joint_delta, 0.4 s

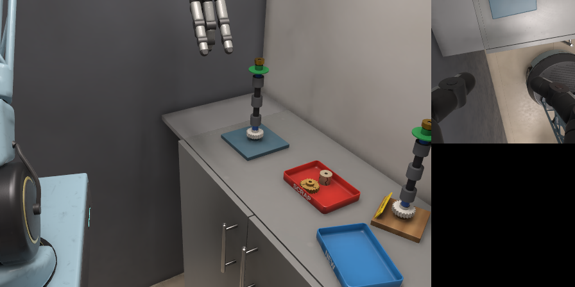R joints -92 41 -61 82 36 77 116, 467 603 1141, 1 2 -100, 8 -100 -1, 69, tips 0 -47 176, 30 120 161, 0 45 178, -30 123 158. Torso joints 479. Camera 276 -498 1514, 17 83 -53, 98 -20 1

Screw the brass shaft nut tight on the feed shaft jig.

R480491497513492500511501t500499500i500502498m500500500r500502498
